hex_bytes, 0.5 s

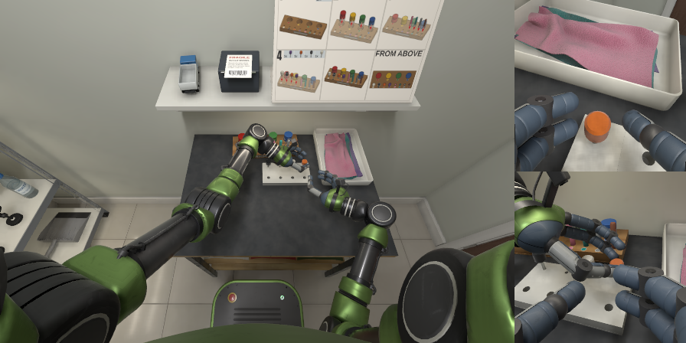R 213 661 398, -32 31 89, 94 0 34, 22, tips 0 -21 146, 12 19 147, -12 19 147. L 191 714 511, 82 53 21, 25 0 -97, 34, tips 0 26 146, 12 -25 147, -12 -25 147. Base. Head 0 57. Camera 787, 0 84 54, 100 0 0

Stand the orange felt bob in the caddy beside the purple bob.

800800800800800800D1B8008008008008008008008008007B27FF82E800800800C068007D9800800821800800822801800800800800800
